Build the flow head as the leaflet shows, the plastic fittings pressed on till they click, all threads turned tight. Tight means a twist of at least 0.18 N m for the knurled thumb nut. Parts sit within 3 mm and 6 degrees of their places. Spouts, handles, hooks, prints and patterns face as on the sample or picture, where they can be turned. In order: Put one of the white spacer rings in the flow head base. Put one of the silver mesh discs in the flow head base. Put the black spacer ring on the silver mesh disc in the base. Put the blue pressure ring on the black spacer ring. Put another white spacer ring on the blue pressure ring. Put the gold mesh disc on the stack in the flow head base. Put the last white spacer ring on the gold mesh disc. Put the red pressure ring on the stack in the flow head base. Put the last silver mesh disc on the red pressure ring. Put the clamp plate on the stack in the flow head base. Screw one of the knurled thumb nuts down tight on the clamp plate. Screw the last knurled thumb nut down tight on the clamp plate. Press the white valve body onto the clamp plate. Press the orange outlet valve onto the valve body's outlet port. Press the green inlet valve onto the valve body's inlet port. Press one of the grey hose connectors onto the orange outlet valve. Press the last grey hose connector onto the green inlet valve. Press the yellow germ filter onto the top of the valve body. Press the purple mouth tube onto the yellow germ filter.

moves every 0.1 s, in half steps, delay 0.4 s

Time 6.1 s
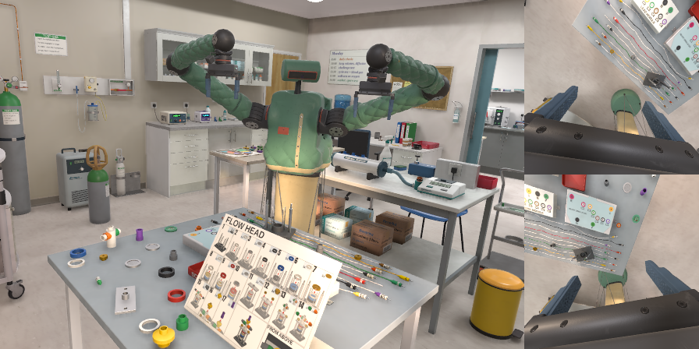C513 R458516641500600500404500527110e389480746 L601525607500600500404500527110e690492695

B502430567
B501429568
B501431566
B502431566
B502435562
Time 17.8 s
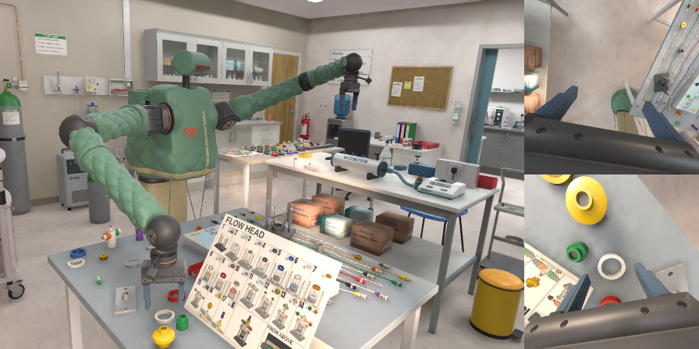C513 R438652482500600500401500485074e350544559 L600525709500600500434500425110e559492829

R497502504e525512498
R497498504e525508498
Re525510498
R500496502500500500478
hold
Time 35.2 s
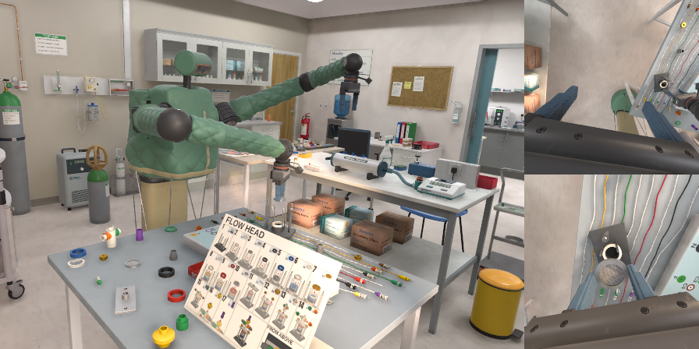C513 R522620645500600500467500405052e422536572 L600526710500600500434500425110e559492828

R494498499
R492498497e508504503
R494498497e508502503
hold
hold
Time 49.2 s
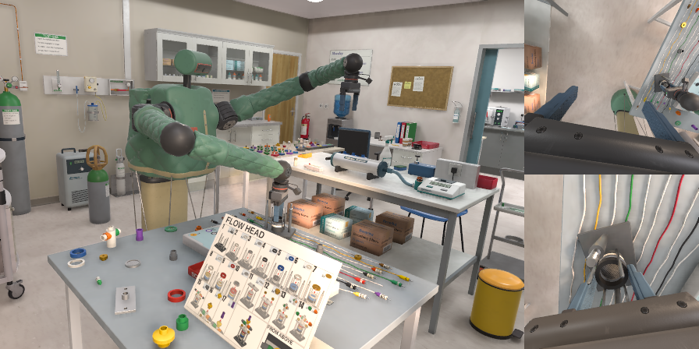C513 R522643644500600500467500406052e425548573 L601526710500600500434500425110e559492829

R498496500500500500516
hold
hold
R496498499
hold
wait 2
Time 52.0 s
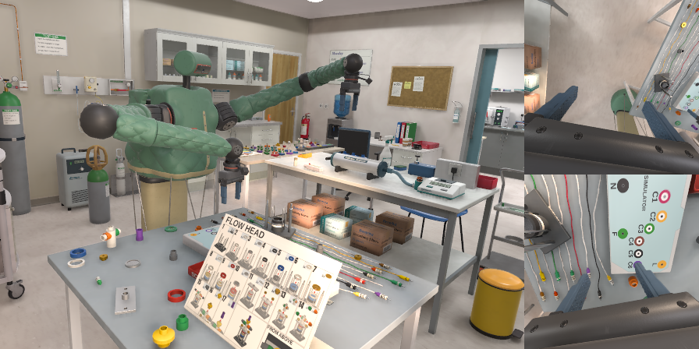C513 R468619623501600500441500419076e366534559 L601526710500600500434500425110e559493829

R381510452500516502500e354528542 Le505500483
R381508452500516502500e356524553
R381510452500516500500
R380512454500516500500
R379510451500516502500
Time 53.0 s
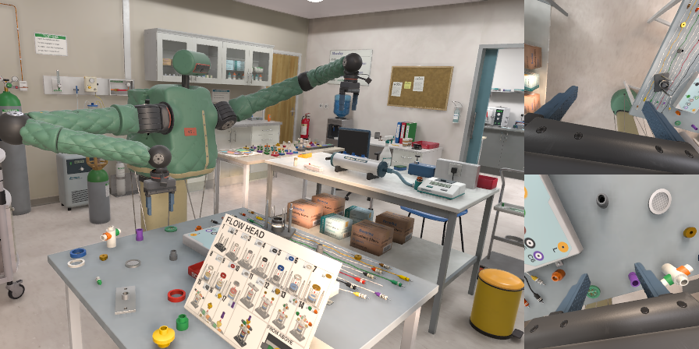C513 R403626596500600501420501440076e281548586 L600525710500600500434500425110e560492828

R380508454500516502500e431516597
R381510452500516500500e442518595
R382516454500518502500e452512585
R390530455498518502500e463504570
R400546459498518502500e474504554
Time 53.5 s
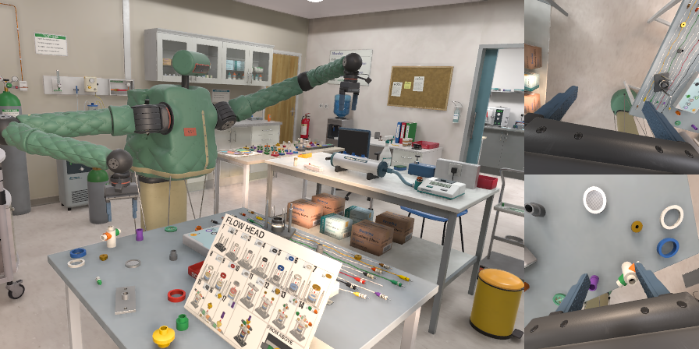C513 R374629584501600500413501451076e252555616 L600525709500600500434500425110e560492828

R426562470500514500500e487502528
R456568484500510500500e500502502
R483556495e506504487
R496538501498504502500
R501520504
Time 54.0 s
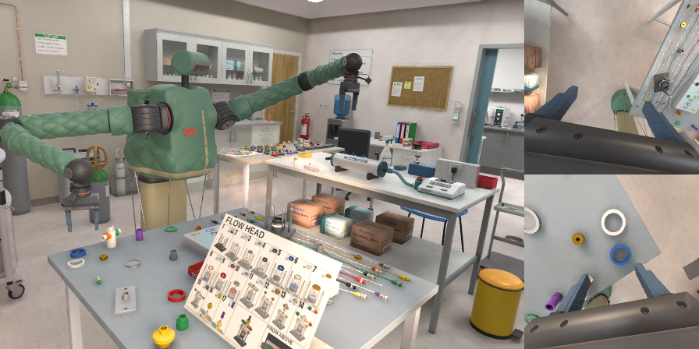C513 R341638571500600500405500468076e239558640 L600525709500600500434500425110e560492827

hold
hold
hold
hold
hold
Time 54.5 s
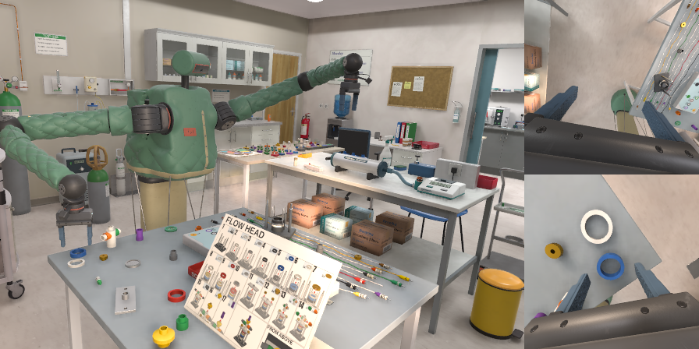C513 R337650569500600500404500472076e239558640 L600526709500600500434500425110e560493827

R502496502
R504496503
hold
hold
R499496504
hold
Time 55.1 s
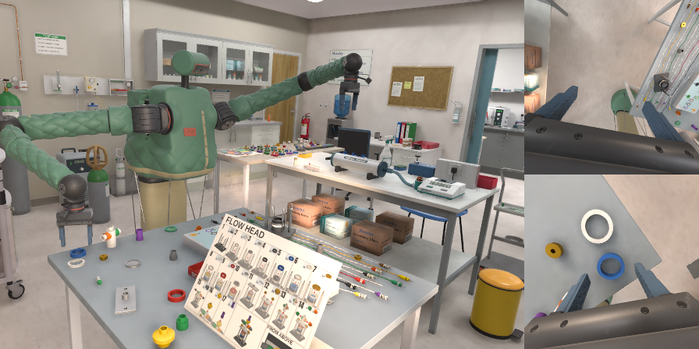C513 R337650569500600500404500472076e239558640 L600525709500600500434500425110e560493827

R499502504500500500493
R499512504
R500522502
R500528502e510504481
R500528502e510504481
R499520504e507500485
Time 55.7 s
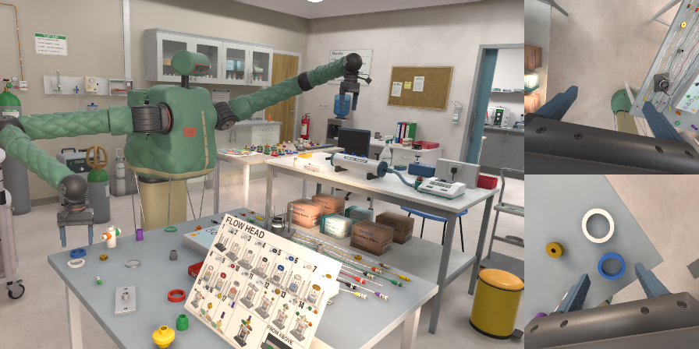C513 R338651570500600500404500472076e239558640 L600525709500600500434500425110e560493827

R499510504e506502487
hold
hold
R500496502
R500498502500500500478
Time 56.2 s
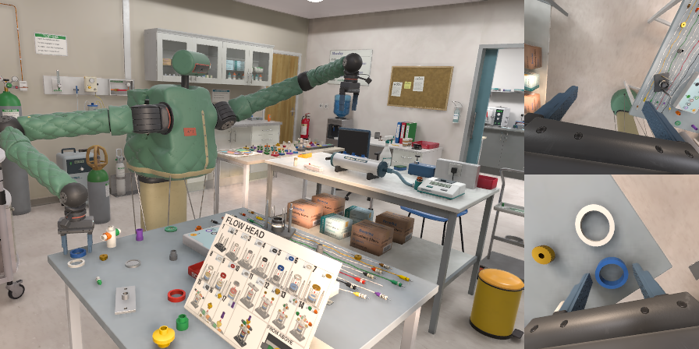C513 R338658570500600500404500472069e240558637 L600525709500600500434500425110e560492827

hold
hold
hold
hold
R500496502500500500495
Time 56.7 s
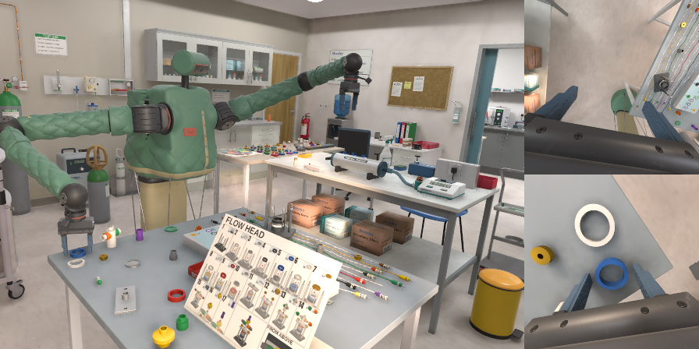C513 R338658570500600500404500472060e240559637 L600525709500600500434500425110e560493827

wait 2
R499480504
R499460504
R499436504500496500500e494498513
R503418505500494500500e493502515
R523404510500492500500e500502500
R545400520500490500500e508496481
R577418533500484500500e521494451
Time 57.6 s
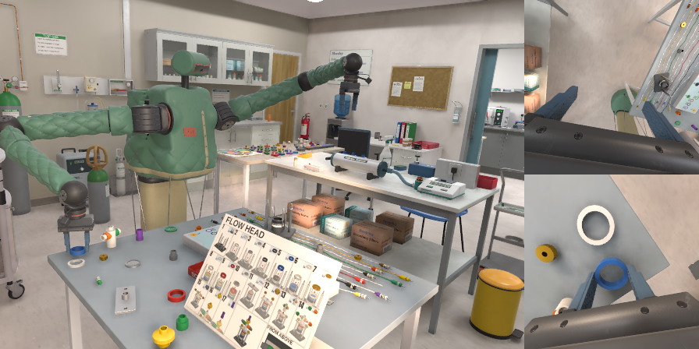C513 R338654570500600500404500472051e240558638 L600525709500600500434500425110e560493827

R602452543500480500500e537490421
R615472550500480500500e553492402
R619482552500482500500e563488392
R619486552500484498500e574482385
R618488554500484498500e585480381
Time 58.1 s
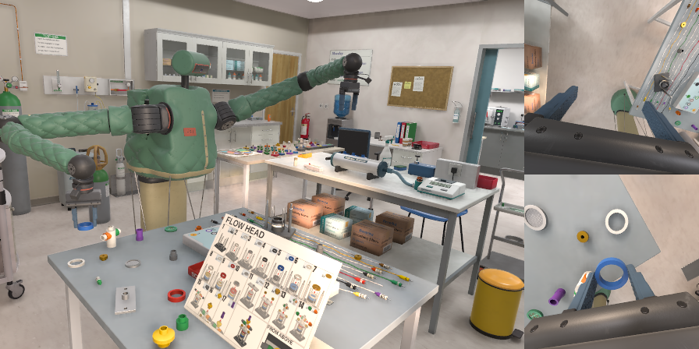C513 R347631574500600500407500463051e240558638 L600525710500600500434500425110e560493827

R618486554500484500500e598476376
R617484552500484500500e612476378
R617486550502484498500
R621484551500484498500
R619486552500484500500
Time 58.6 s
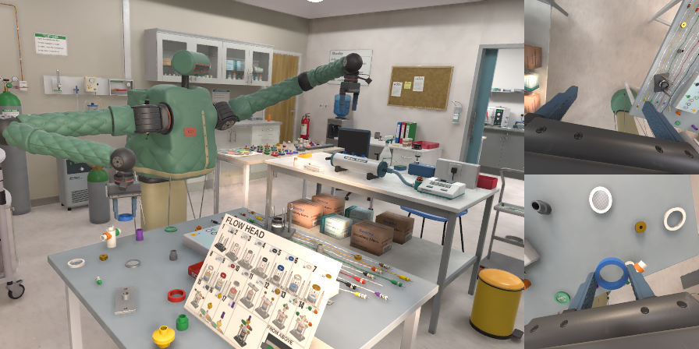C513 R379627587500600499415500448051e256554610 L600526709500600500434500425110e560492827

R618486554500484500500
R617486552500484498500e658468417
R619486552500482498500e666470427
R617486550500484498500e671470442
R617486552500484500500
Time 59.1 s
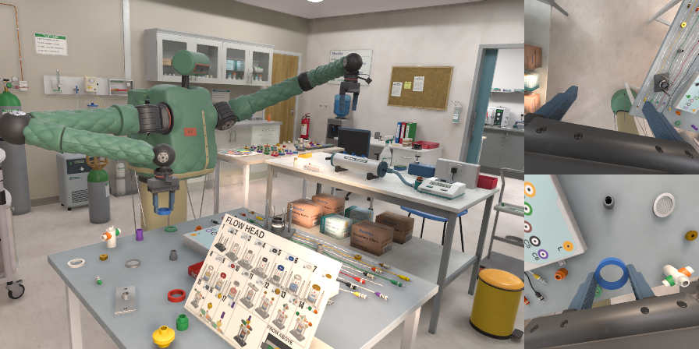C513 R412624600500600500424499435051e289546580 L600525709500600500434500425110e560492828

R617486550500484500500
R617486552500484498500e661482477
R615486550500484498500e657482488
R615486550500484498500e653486498
R617488552500484498500e655492508
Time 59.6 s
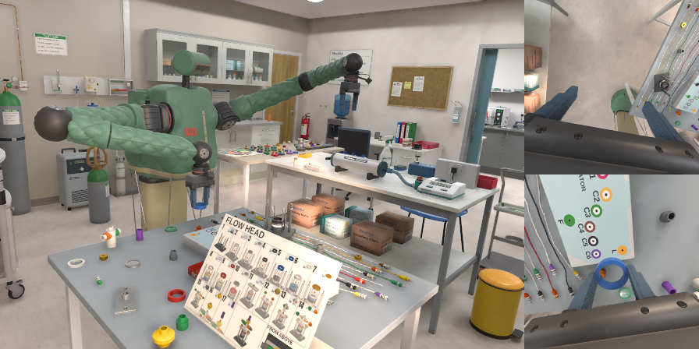C513 R444621613499600500435499424051e332538562 L600525709500600500434500425110e560492828

R617486550500484498500e646494515
R615486550500484500500e640496522
R615486550500482498500e635500529
R613488547500482498500e632504536
R611490547500482498500e627504542
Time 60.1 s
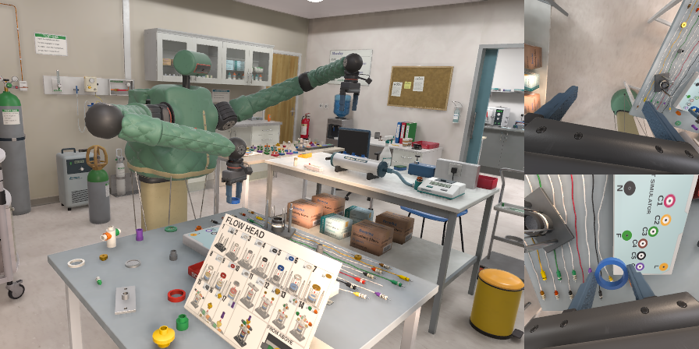C513 R477618626500600500447500415051e374533559 L601526710500600500434500425110e559492829

R596496540500486498500
R581502535500488498500
R549512521500492498500
R523518510
R506512501500498498500
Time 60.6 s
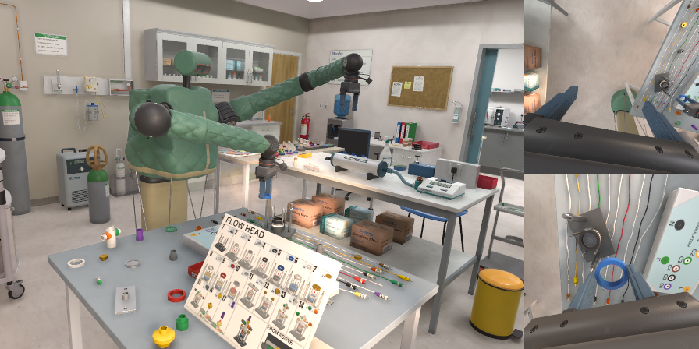C513 R509616639499600500461500408051e409532567 L601526710500600500434500425110e559492828

hold
hold
hold
hold
hold
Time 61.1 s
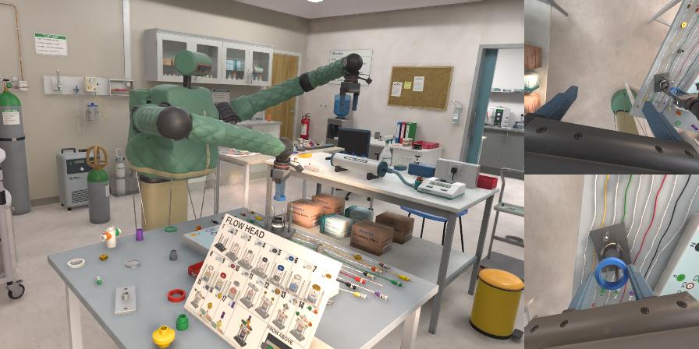C513 R522619645500600500467500405051e422535572 L601526710500600500434500425110e559492828

R496498499
R494498497
hold
hold
hold
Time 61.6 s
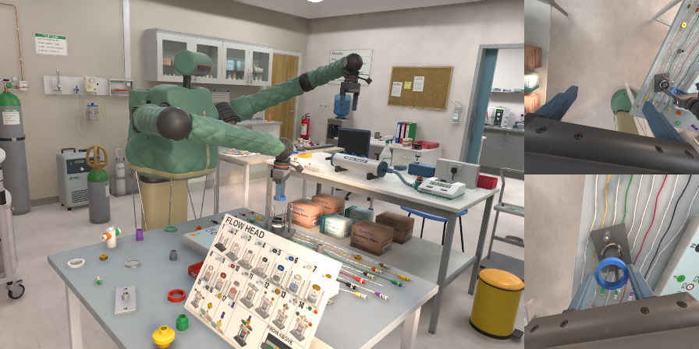C513 R522619645500600500468500405051e422535572 L601526710500600500434500425110e559492829

hold
R496514501
R496530501
R496538499
R496536499
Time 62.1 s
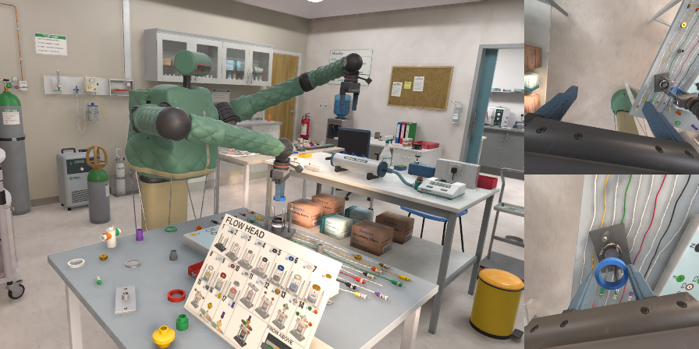C513 R522619644500600500468500405051e421535572 L601526710500600500434500425110e559492828

R496540499e515522507
R498544502e521526510
R498548502
R498550500
R496542497
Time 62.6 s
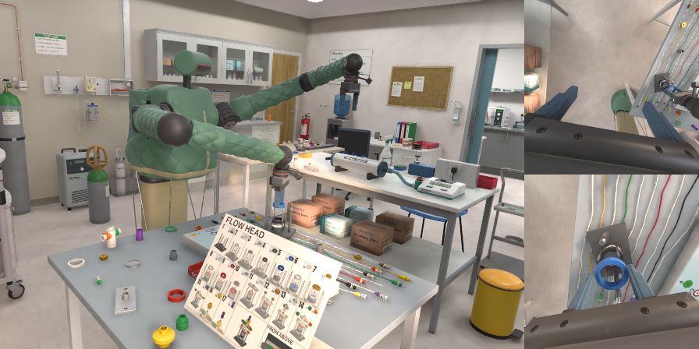C513 R522627644500600500468500405051e422539572 L601526710500600500434500425110e559492828

R496524499
hold
R496500501
hold
hold
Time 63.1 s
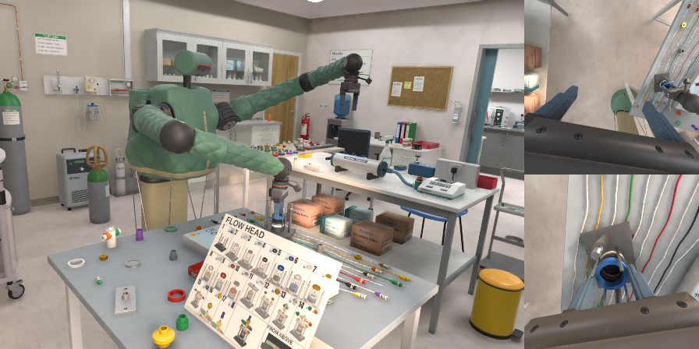C513 R522640644500600500468500405051e424546573 L601526710500600500434500425110e559492828

R498496500500500500516
hold
hold
hold
R498494500
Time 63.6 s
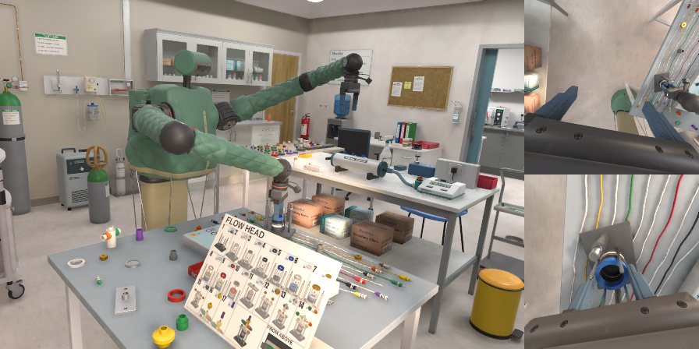C513 R522641644500600500468500405051e424546573 L601526710500600500434500425110e559492829

R498482500
R496464501
R496436501
R494416499500502500509
R477404490500506500500e483452495
R455410478500510500500
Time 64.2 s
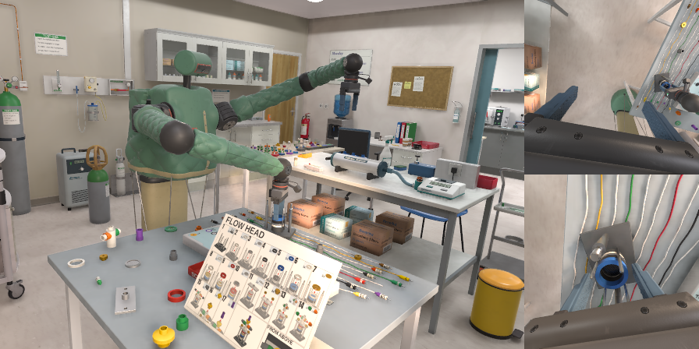C513 R522640644500600500468500405067e424546573 L601526710500600500434500425110e559492828

R424442460500516500500
R396484444500520500500
R383512438500520502500e391512462
R381520438500518502500e388512467
R387522443500516500500e389514475
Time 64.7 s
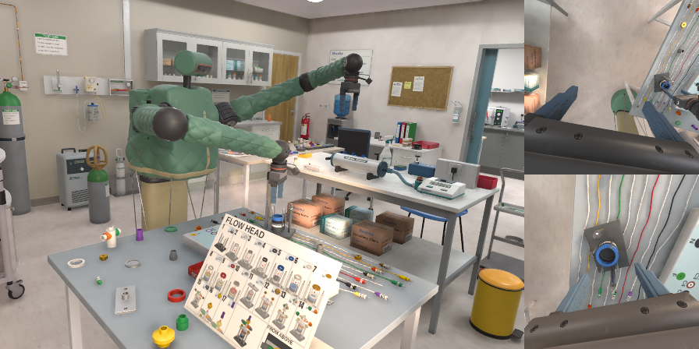C513 R519621643500600500465500406076e417534570 L601526710500600500434500425110e559492828

R387524443500516500500e382518480
R385522440500518500500e373518485
R385520440500516502500
R381522440500516502500
R383524440500518500500
